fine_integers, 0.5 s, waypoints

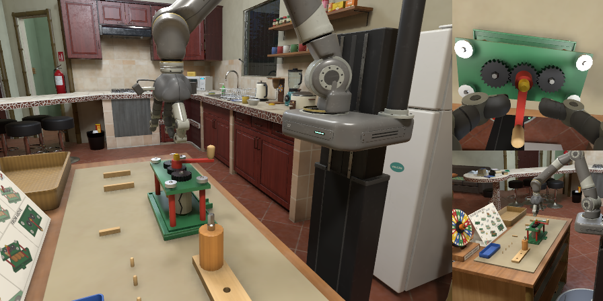R 516 -98 235, 0 -4 -100, -2 -100 4, 31, tips 0 -32 159, 30 121 160, 0 23 159, -30 120 161. Base. Camera 754 646 412, -46 -85 -26, -88 47 0
51562,-9820,23538,31055,-305,-46,3132,0,-3175,15926,3034,12082,16045,0,2287,15910,-3034,12031,16087,0,0,0

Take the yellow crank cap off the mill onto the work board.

51846,-9412,23186,31026,-1389,-66,3047,0,-2820,15779,3034,12456,15705,0,2598,15977,-3034,12454,15711,-2,0,1
